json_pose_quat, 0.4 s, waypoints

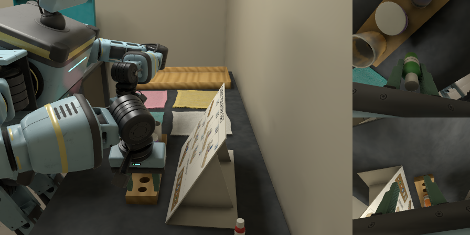R 401 -366 178, -1 35 -94, -100 0 1, 50. L 279 89 103, -1 -1 -100, -81 -58 1, 29. Base. Camera 521 -1004 624, -6 91 -40, 100 5 -2
{"right": {"position": [0.401, -0.366, 0.178], "rotation": [0.122, -0.696, 0.696, 0.127], "gripper": 0.050}, "left": {"position": [0.279, 0.089, 0.103], "rotation": [0.005, 0.890, -0.456, -0.001], "gripper": 0.029}, "base": [0.000, 0.000, 0.000]}

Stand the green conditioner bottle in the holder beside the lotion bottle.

{"left": {"position": [0.297, -0.068, 0.114], "rotation": [0.008, 0.890, -0.457, 0.003], "gripper": 0.025}}
